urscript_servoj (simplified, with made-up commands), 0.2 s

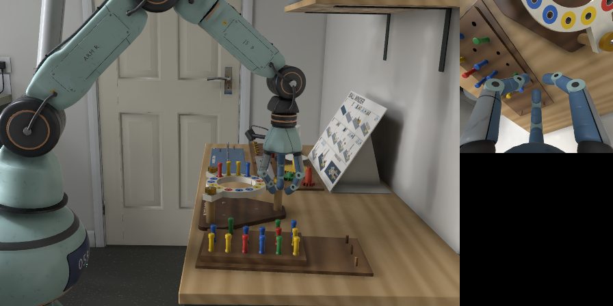R joints -11 28 93 -2 50 -12, 501 100 120, 0 0 -100, 91 41 0, 25, tips 0 -21 147, 18 10 146, -18 10 147. Torso joints 243. Base. Camera 350 -990 485, 2 97 -25, 100 -2 2
servoj([-0.1909, 0.4806, 1.6279, -0.0371, 0.8766, -0.2123])
rq_move(210)
set_thumb([0.000, -0.021, 0.147])
set_index([0.018, 0.010, 0.146])
set_middle([-0.018, 0.010, 0.147])
set_torso([0.243])
set_base([0.000, 0.000, 0.0000])

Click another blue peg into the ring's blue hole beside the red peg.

servoj([-0.1005, 0.5210, 1.5893, -0.0189, 0.8729, -0.3219])
set_index([0.017, 0.010, 0.147])
set_middle([-0.018, 0.011, 0.147])
